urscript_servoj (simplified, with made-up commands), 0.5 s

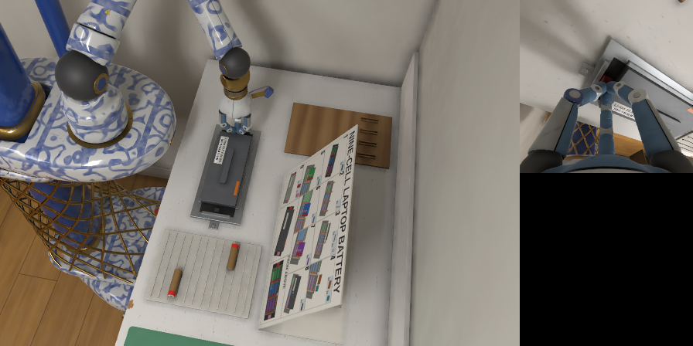R joints -72 53 -57 130 74 43 50, 375 134 43, 1 -1 -100, -1 -100 1, 0, tips 0 -7 148, 6 4 148, -7 4 147. Torso joints 572. Base. Camera 566 -727 1213, -8 53 -85, 99 17 2
servoj([-1.2613, 0.9192, -0.9992, 2.2733, 1.2990, 0.7592, 0.8795])
rq_move(255)
set_thumb([0.000, -0.007, 0.148])
set_index([0.006, 0.004, 0.148])
set_middle([-0.007, 0.004, 0.147])
set_torso([0.572])
set_base([0.000, 0.000, 0.0000])

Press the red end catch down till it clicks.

servoj([-1.2764, 0.9020, -1.0194, 2.2785, 1.2699, 0.7675, 0.8992])
rq_move(193)
set_thumb([0.000, -0.028, 0.147])
set_index([0.024, 0.014, 0.147])
set_middle([-0.024, 0.014, 0.147])
set_base([0.000, 0.000, 0.0001])
